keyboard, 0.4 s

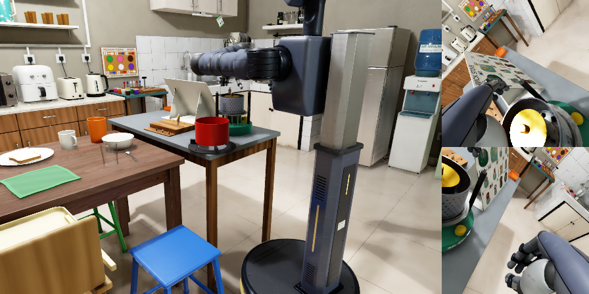R 305 224 1682, 0 100 0, -64 0 77, 6, tips 15 36 124, 21 58 126, 4 58 125, -12 58 122, -28 60 109. L 68 200 1610, 0 100 0, 52 0 -85, 96, tips 13 34 109, 21 -125 110, 4 -127 111, -13 -123 111, -33 -114 95. Base. Camera 1248, 0 32 95, 100 0 0

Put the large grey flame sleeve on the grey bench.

L> f7 thumb 2 0 -1 middle -1 -1 -1 ring 0 -5 -5 little 1 -3 -5
